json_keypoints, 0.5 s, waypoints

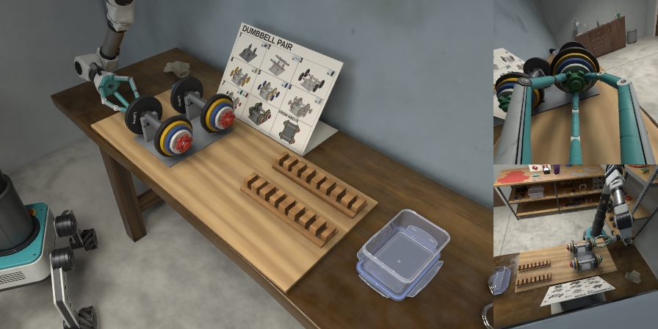R 18 -529 93, -87 -48 -14, -21 60 -77, 41, tips 0 -27 200, 24 13 200, -24 13 200. Base. Camera -1113 -592 797, 72 -20 -66, -27 -96 0
{"arm": {"points": [122.2, -470.9, 110.2, 24.7, -547.0, 117.0, 11.8, -510.0, 69.9], "thumb": [0.0, -27.0, 200.0], "index": [23.7, 12.8, 199.6], "middle": [-24.0, 12.9, 199.6]}, "base": [0.0, 0.0, 0.000]}

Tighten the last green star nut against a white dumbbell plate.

{"arm": {"points": [122.1, -471.0, 110.2, 19.6, -539.3, 120.8, 16.6, -517.3, 65.3], "thumb": [0.0, -27.1, 199.0], "index": [21.8, 14.3, 199.5], "middle": [-23.6, 12.0, 199.4]}, "base": [0.2, -0.1, 0.000]}
